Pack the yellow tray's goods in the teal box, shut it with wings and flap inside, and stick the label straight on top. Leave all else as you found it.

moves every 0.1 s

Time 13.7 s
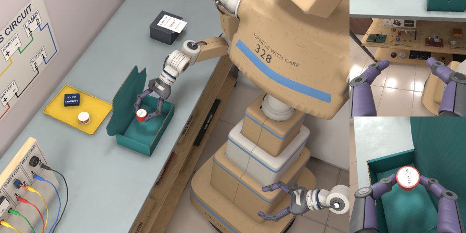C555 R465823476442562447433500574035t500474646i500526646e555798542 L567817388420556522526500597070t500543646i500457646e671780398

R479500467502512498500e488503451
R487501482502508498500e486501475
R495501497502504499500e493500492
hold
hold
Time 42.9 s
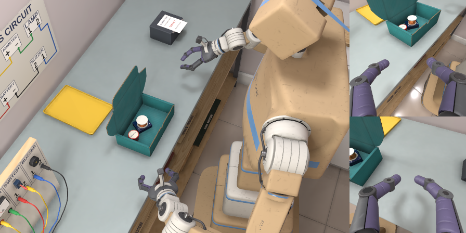C555 R507814536420560509510498599024t500479646i500520647e616794520 L478817414476556580596500528070t500543646i500457646e541780331

B513517440
B512515445
B511514451
B509512459
B507510465
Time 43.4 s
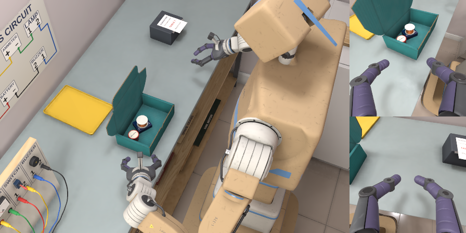C555 R518814543424560524529498596024t500479646i500520647e622794505 L466817428493556583600500509070t500543646i500457646e511780335

B505507473
B504505482
B502503490
hold
hold
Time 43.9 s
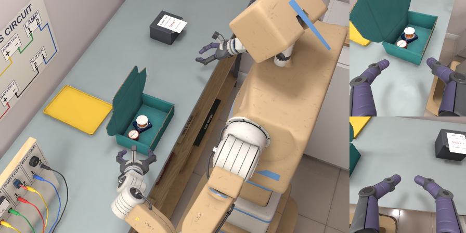C555 R522814544425560529535498594024t500479646i500520647e624794500 L463817433498556583600500503070t500543646i500457646e503780337

hold
hold
R489492493501492502500 L504500505499501500500t500495500i500505500
R478486486503485504500 L507502511498502500500t500488500i500512500
R474485484504482505500 L508502514497502500500t500488500i500512500
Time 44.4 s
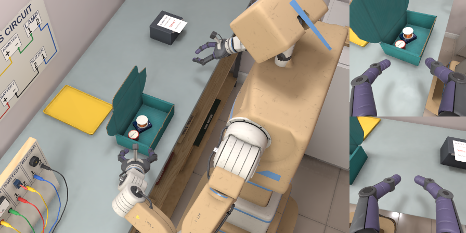C555 R519812542422558524528497596024t500479646i500520647e622794508 L464817435498556583600500502064t500541646i500460646e502780339

R475485484503481505500 L507502512497502501500t500488500i500512500
R475484482503481504500 L508502512497502501500t500488500i500512500
R475483482503481504500 L508502513497502500500t500488500i500512500
R474483483503480505500 L508502512497502500500t500496499i500505499
R474483484503480505500 L508502512497503500500t500488496i500518494
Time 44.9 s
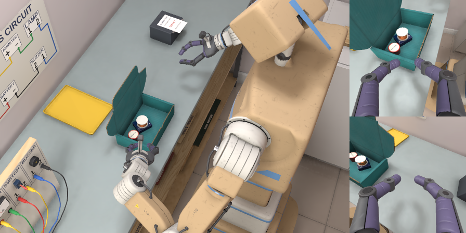C555 R502803532413550497492491599024t500479646i500520647e613793528 L469820443501561579600501498025t500520646i500479646e499782344

R474484484503481504500 L508502512497503500500t500496499i500505499
R474483483504481505500 L508502512497502500500t500490497i500513496
R473483482504480505500 L508502512497502500500t500501501i500500501
R474483482503481504500 L508502512497502500500t500505502i500494503
R473482483503481504500 L508502513497502500500
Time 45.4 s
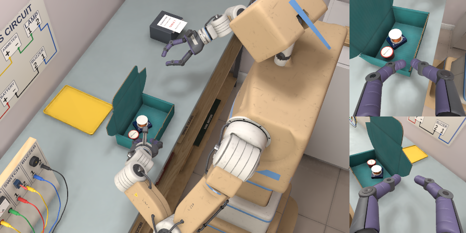C555 R488795523415544470460483590024t500479646i500520647e595789540 L472822449505566575600500493011t500515645i500488645e496784351

R473483483503481505500 L508502513497502500500
R474483483503481505500 L508502512497503500500
R474482483504481505500 L508502511497503501500
R473482483504481505500 L508502512497502501500
R475484484503483504500e460473510 L508502511497502500500
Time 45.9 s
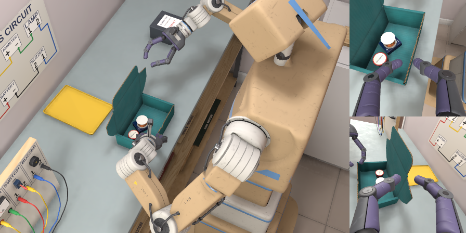C555 R474787514425540447435473572024t500479646i500520647e572780547 L476824455508569572599500489019t500518646i500482647e494785359

R485490490502490502500e476480508 L505500506
R496495497501497501500
hold
hold
L500499500
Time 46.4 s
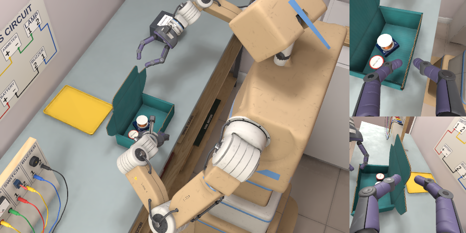C555 R469784510431539439428470562024t500479646i500520647e567775549 L478824458509571570599500488019t500518646i500482647e493785361

hold
R498501496 L501503502
R492503492500499500500 L504511505500499500500
R488505488 L505517508
R486506488 L505519509
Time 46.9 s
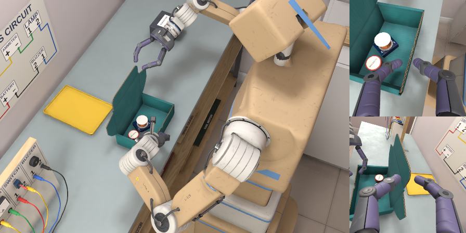C555 R466785508432539438427470562024t500479646i500520647e563775547 L478828459508571570599500488019t500518646i500482647e495787363

R488505489500500500500t500506500i500495500 L505516507t500495500i500505500
R492503491 L504511505500499501500
R496502494t500506500i500494500 L503507503t500495500i500505500
Rt500506500i500494500 Lt500499500i500501500
Rt500502499i500498499 Lt500495498i500509497
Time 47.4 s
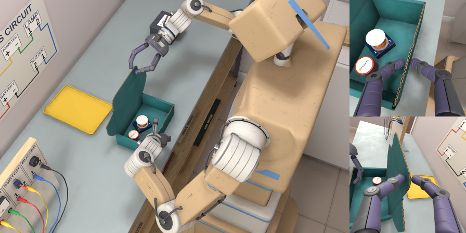C555 R461788504432539438427470561010t500487646i500513647e560775544 L480835463508571570599500489009t500513646i500487647e498789365

Rt500507498i500491497 Lt500498500i500503500
Rt500512495i500484493 Lt500496498i500507497
Rt500517492i500476488 Lt500490495i500515492
Rt500519490i500473485 Lt500482491i500525485
Rt500518490i500474485 Li500525485
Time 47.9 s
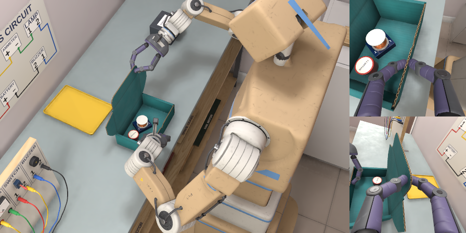C555 R461788504432539438427470561000t500493645i500507645e560775544 L480835463507571570599500489000t500508644i500493644e498789365

Li500525485
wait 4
R501497499 L501498500
hold
hold
hold
R510500496503497507500
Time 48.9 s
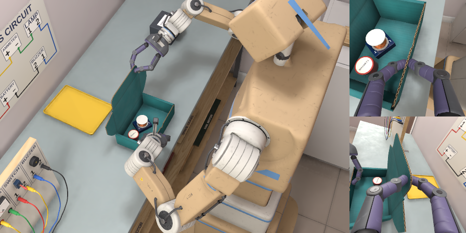C555 R461788504432539438427470561000t500493644i500507645e560775544 L480835463508571570599500489000t500507644i500493644e498789365

R518502492507494513500
R518503493509493516500
R514504494509492516500
R510505496509493515500
R509506497510493515500
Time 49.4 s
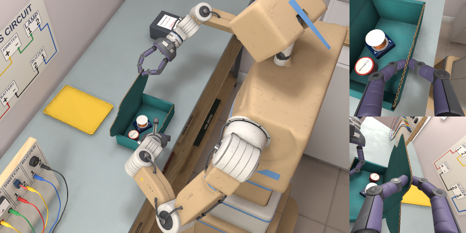C555 R467789501431531435431446548000t500493644i500507645e569780544 L480835463508571570599500489000t500507644i500493644e498789365

R509508497511493515500
R508509497511494514500t500517491i500473484 L501498500
R506511498512495513500
R505512498512495513500
R505514498513495513500t500514492
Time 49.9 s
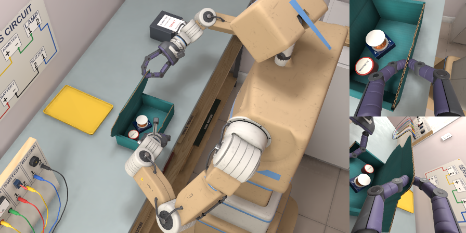C555 R471791499430525433446421527000t500495644i500509645e574782545 L480834463507571570599500489000t500507644i500493644e498789365

R504515499513495512500t500515491
R503514499513496512500
R503512499513497513500
R503511499513497513500i500473485
R502510500512496514500
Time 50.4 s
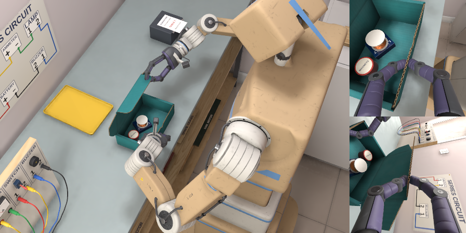C555 R472796499429522433469405501000t500495644i500509644e577783545 L480835463508571570599500489000t500507644i500493644e498789365

R501510500511496515500
R500510501510496515500
R500510501510497514500
R500509501511497514500
R500509501511497515500
